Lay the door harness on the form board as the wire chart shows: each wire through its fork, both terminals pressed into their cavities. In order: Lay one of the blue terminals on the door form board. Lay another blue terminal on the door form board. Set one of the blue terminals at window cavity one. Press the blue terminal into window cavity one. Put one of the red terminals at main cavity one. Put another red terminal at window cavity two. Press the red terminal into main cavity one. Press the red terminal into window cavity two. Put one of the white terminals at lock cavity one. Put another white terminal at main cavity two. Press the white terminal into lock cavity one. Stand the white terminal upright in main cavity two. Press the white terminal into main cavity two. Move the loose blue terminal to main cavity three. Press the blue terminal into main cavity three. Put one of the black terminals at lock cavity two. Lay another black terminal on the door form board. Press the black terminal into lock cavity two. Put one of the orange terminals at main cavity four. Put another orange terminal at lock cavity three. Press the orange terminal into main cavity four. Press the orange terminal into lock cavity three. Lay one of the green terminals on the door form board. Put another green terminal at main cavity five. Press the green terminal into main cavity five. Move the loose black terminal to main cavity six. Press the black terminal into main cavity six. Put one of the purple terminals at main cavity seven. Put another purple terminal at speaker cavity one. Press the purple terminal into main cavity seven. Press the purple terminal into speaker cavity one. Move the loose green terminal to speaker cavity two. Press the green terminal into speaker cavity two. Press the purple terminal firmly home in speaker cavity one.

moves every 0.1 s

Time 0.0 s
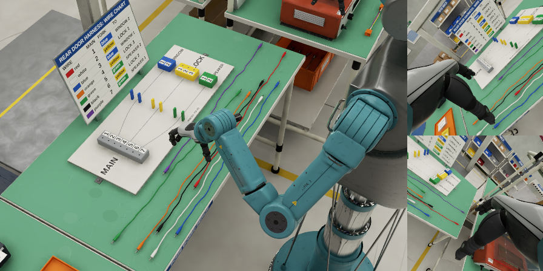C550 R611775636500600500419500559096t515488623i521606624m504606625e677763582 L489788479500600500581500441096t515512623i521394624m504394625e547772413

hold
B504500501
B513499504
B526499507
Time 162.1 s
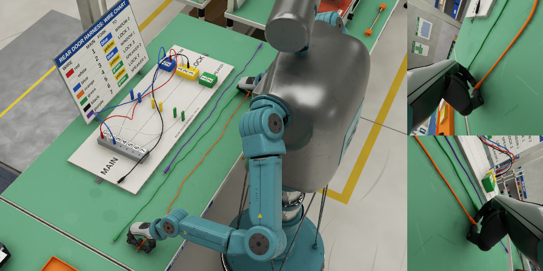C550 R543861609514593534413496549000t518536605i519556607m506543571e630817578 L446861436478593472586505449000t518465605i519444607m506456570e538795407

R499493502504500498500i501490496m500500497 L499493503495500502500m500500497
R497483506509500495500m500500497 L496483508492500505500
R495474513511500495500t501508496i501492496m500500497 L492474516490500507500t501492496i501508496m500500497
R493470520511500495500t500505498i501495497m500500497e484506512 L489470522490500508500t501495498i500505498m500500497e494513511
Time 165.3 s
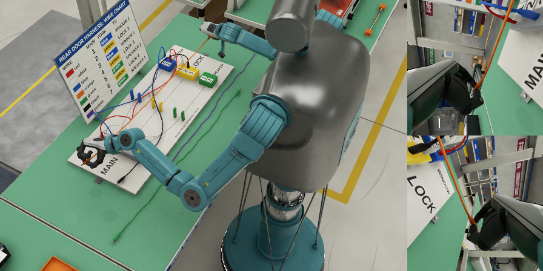C550 R504834670510578562415475546000t518536607i519556608m506545562e588817609 L397834500449578464578525442000t517464606i519444608m506455563e495812457

Li501506497
Lt500496498i501505497
hold
hold
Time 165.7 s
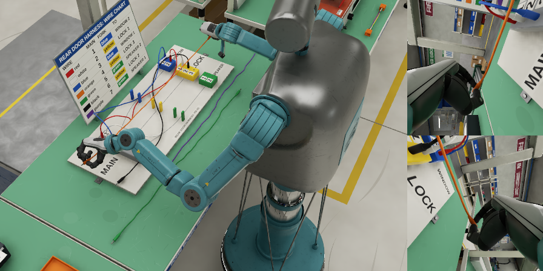C550 R504834670510578562415475546000t518535606i519556608m506545562e588817609 L397834500449578464578525442000t518465606i519445608m506455563e495812457

hold
hold
hold
hold
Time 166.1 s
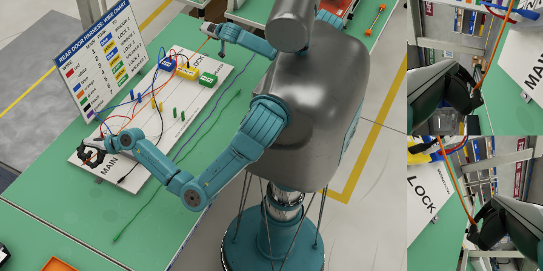C550 R504834670510578562415475546000t518535606i519556608m506545562e588817609 L397834500449578464578525442000t518465606i519445607m506455563e495812457

hold
R500517502502501499500i501494497 L498517499501500500500t500495498i501506497
R499533503503502499500t500506497i501493496e500504494 L497533499502500499500t500494498
R497538503t500507497 L495538500503500498500t500492497i501508496
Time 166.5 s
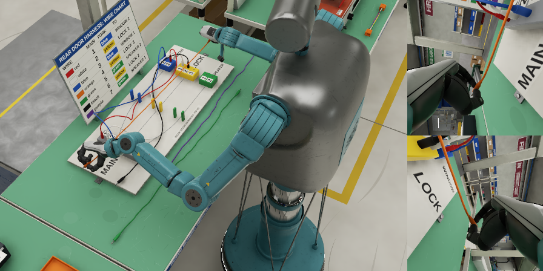C550 R504841670512577563415475547000t518535606i519556608m506545562e588818608 L396841500449579465578525442000t518465606i519445607m506455563e496813458

R496530503499500501500t501508496i502491495 L495530502504500497500t501491496i502509495
R496514497494498504500t500510495i502490494 L501514505507498496500t500489495i502510494
R496499490490497507500t501511494i503489493 L509499508511496494500t501488494i503511493
R495490485488496509500t501513493i503488492 L513491511514496493500t501489494
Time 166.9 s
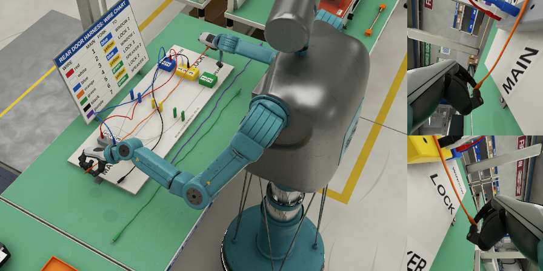C550 R502848669507581558416474547000t518535606i519555608m506545562e588818607 L397848503455585472581526447000t517464606i519445608m506455563e497814460

R494489484487497510500t501509496i502491494 L513490512516498493500t501494497i502507496
R494489486486499512500t500506497i501493496 L511490511517499493500t500494497
R495491487485500513500 L510490510518499493500
R495492488485500513500 L511491508519499494500
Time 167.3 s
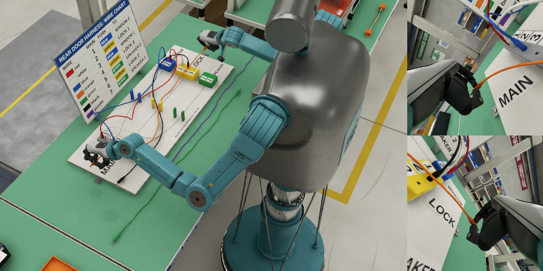C550 R499844662492591540419470551000t518535606i519555608m506545562e591819607 L402844508464593493585529456000t517464606i520445608m506455563e498815459

R496493489486501513500 L511493508519499495500
R496494489486501514500 L510494507519498495500
R496495489486502514500 L510495507519498495500
R496496489486502514500 L510496508519498495500
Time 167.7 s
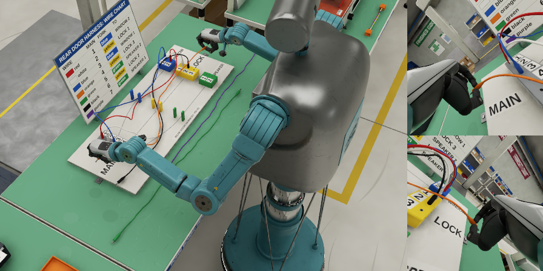C550 R497841656474594521426466558000t517535606i519555608m506545562e593820605 L407841512471594518588534467000t517464606i520445608m506455563e503817457

R496498488486502513500 L510498509519498495500
R495500487486503513500 L510499510518497494500
R494501486485503513500 L511501510518497494500
R493502485485503513500 L510502511519497494500
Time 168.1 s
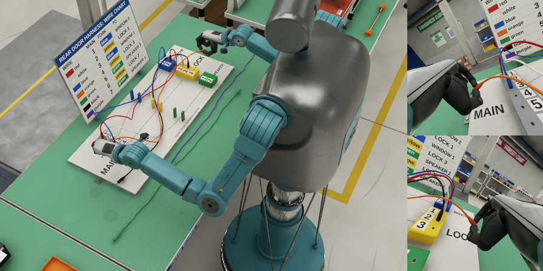C550 R494841650457590503435467568000t517535606i519555608m506545562e594821600 L411841517477588542592534480000t517464606i520445608m506455563e507820458

R493503486485504513500 L510504513519496494500
R493505486486504513500 L510504513518496494500
R493505486485504512500 L510505513518496493500t502495498
R493505486485503511500e501502491 L508505513518497493500
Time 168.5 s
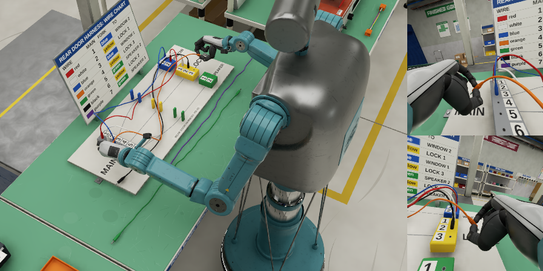C550 R491842643441579487445472579000t517535606i519555608m506545562e594823594 L416842524481575563596529494000t517464606i520445608m506455563e513822461

R492505487484503511500e505500499 L508505513517497492500
R493506488484502511500e505500501 L507505512517498491500
R494506489484502511500e503500499 L506506511517498491500
R494505489483501510500 L505505510517499491500
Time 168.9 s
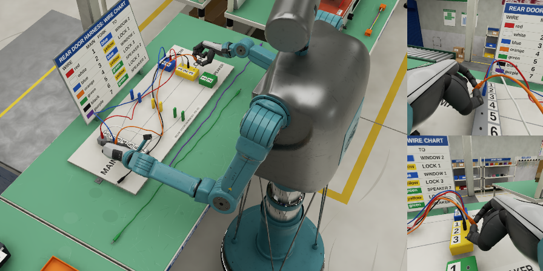C550 R487844638428564472452483586000t517535606i519555608m506545562e596824593 L419843529487559580598517503000t517464606i520445608m506455563e515823462

R493505490483500510500 L505505510517499491500
R493506491483500510500 L505506510517500491500
R494505492484500509500 L504506510516500491500
R497503495490500506500 L502503505510500494500
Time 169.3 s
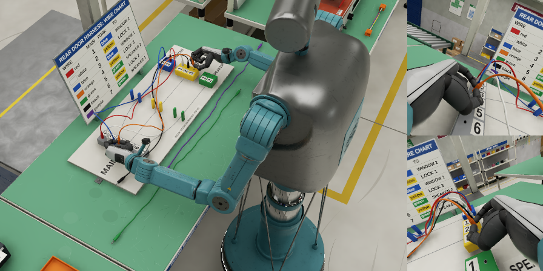C550 R484845633421545459453498588000t517535606i519555608m506545562e596823595 L421845534493539592600503506000t517464606i520445608m506455563e515822462

hold
hold
R500500500
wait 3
L501500501
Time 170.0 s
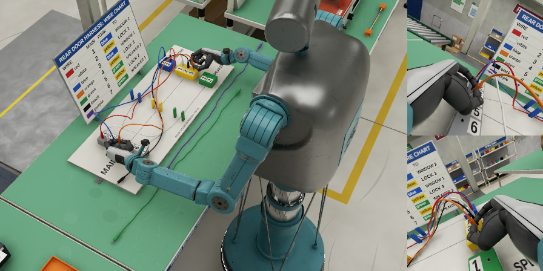C550 R484845633420542457453500588000t517535606i519555608m506545562e596823595 L421845535494536593600501506000t517464606i520445608m506455563e514822462

hold
hold
hold
L501500500
R500501500 L501501500
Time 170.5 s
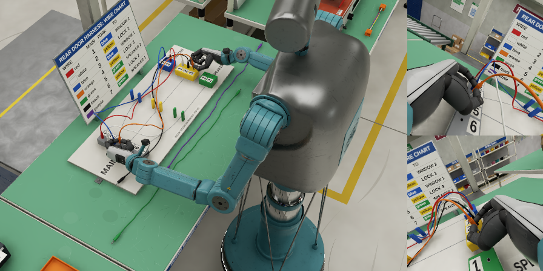C550 R484845633420542457453500588000t517535606i519555608m506545562e596823595 L422845535494536593600501506000t517464606i520445608m506455563e515823462

R500503500 L501503500
R500504500500500501500 L500505500502500500500
R501504500497500506500 L499505499507500501500
R502503500495500510500e508496511 L499504497511500501500e497500500
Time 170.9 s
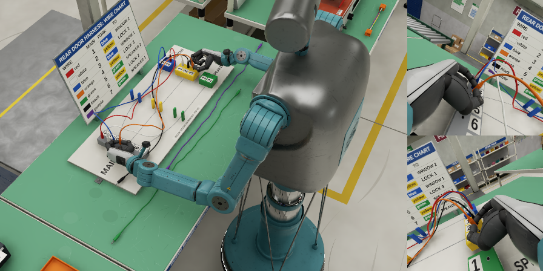C550 R484846632418539457453500588000t517536606i519555608m506545562e597822597 L422846535494532595600501506000t518464606i520445608m506455563e514822462

R503504502497500508500 L499503497508500501500e499500502
Lt501493497i500508495
R500502500t500507497i502492494 L500502500501500500500t501491496i500509494
Rt500509496i502490493 Lt501490495i501510493
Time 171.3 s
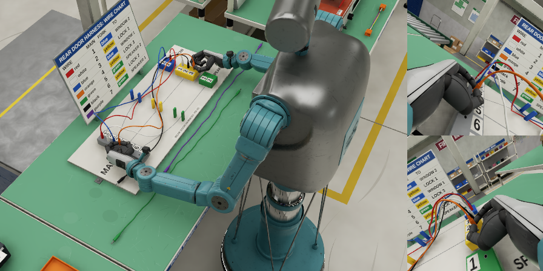C550 R484847633416531456453498588000t518535606i519555608m506545562e599822599 L421846534493525597600502506000t518464606i519445608m506455563e514822463

Rt500510496i502489493 Lt502488494i503511492
Rt500511495i502488492 Lt502487493i503512491
Rt501513493i502487491 Lt500491496i500509494
Rt501514493 Lt501490495i502510493
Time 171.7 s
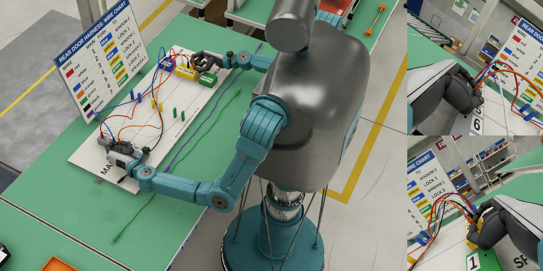C550 R485847633416532456453499588000t518535606i521554608m506545562e599822599 L421846534493524597600502507000t519464606i519445608m506455563e514822463

Lt501489495i503511493
R501502500t502518489i504483487 L501502500t501485492i503515490
R502504500t502519488i504482486 L501504499t502481489i504518487e499500497
R502506501 L502506499t502481488e499500496
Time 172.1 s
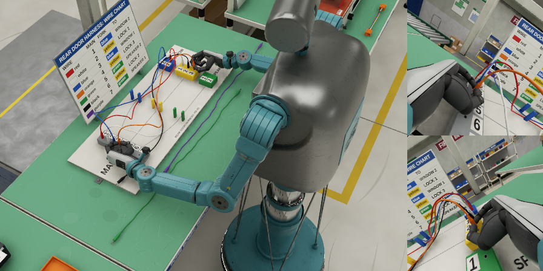C550 R484847633416531456453498588000t518536606i519555608m506545562e599822599 L421847534493524597600502506000t519464606i519445608m506455563e514822463

R502507500 L501507499t502481488i504519486e499499496
R501505500 Le499499498
hold
hold
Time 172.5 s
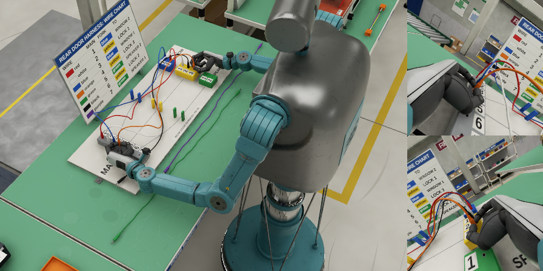C550 R484848633416531456453498588000t519536606i519555608m506545562e598822599 L421847534493524597600502507000t519463606i519445608m506455563e513822462

hold
hold
R501503500t500511494i502489493 L502503500t500489494i502512493
R500502499t500501500i500499500 L502501500t500499500i500501500
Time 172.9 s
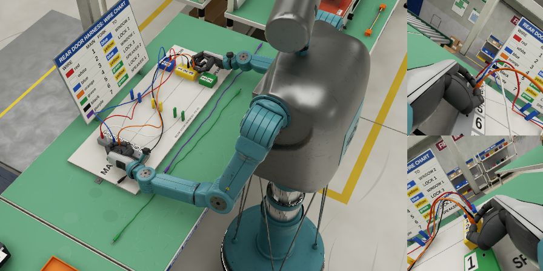C550 R484848633416531456453498588000t519536606i519555608m506545562e598822599 L421847534493524597600502507000t519463606i519445608m506455563e513822462

R500500499t500499500i500501500 L502500500t500501500i500499500
R500498499t500498500i500502500 L501498500499500500500t500502500i500498500
R499492499500500499500t500498500i500502500 L500493501495500499500t500503499i500498499
R498486498500500498500t500497500i500502500 L500487503491500498500t501503501i500498500
